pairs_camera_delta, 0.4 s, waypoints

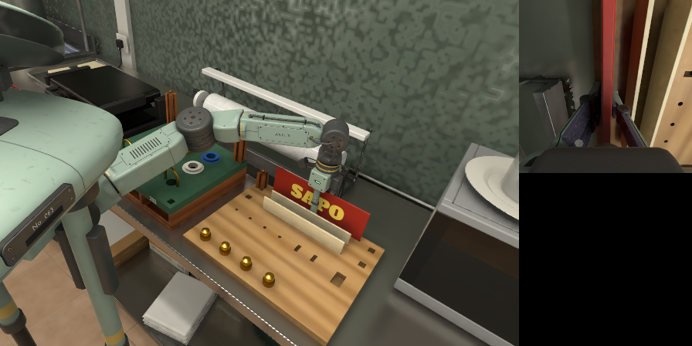R 168 102 998, -10 80 59, -60 42 -67, 14. Base. Camera 704, 11 -80 -59

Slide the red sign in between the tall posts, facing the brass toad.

position x=-1 y=+4 z=+3 rotation rx=+0.0 ry=+0.1 rz=+0.0 grip=+1 | base forward=+0 left=+0 turn_left=+0.0
